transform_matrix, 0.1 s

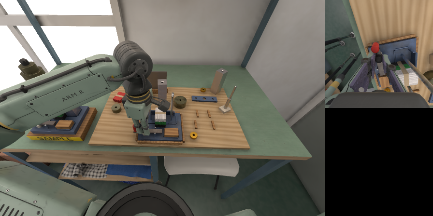R 511 -45 68, 1 -1 -100, 86 -52 1, 16. Base. Head -17 47. Camera 230 -24 456, 65 -20 -73, -30 -95 0
matrix: 0.517 0.856 0.009 0.511 0.856 -0.517 -0.006 -0.045 0.000 0.011 -1.000 0.068; gripper: 0.016
base: 0.000 0.000 0.000
head: -0.303 0.816

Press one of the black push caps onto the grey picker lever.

matrix: 0.518 0.855 0.005 0.511 0.855 -0.518 -0.003 -0.045 0.000 0.006 -1.000 0.056; gripper: 0.001
